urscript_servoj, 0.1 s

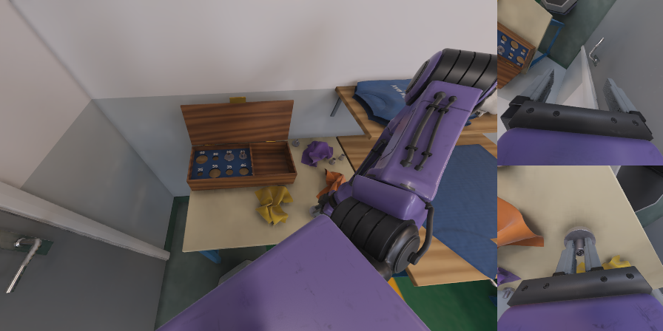R joints 148 49 -55 137 -60 23 -49, 179 -422 51, 19 10 -98, -47 88 0, 19. L joints 157 -14 -45 65 78 -136 18, 471 351 616, 0 0 -100, 0 100 0, 94. Torso joints 823. Base. Head -31 54. Camera 113 -38 739, 50 -30 -81, -52 -85 0
servoj([2.5875, 0.8500, -0.9530, 2.3974, -1.0419, 0.3931, -0.8591]) # right
rq_move(203) # right
servoj([2.7472, -0.2526, -0.7893, 1.1293, 1.3569, -2.3655, 0.3183]) # left
rq_move(0) # left
set_torso([0.823])
set_base([0.000, 0.000, 0.0000])
set_head([-0.5478, 0.9483])

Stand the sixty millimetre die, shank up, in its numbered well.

servoj([2.6801, 0.8073, -1.0029, 2.4195, -1.0962, 0.3313, -0.7742]) # right
rq_move(255) # right
servoj([2.7473, -0.2528, -0.7896, 1.1301, 1.3569, -2.3650, 0.3175]) # left
set_base([0.000, 0.000, 0.0004])
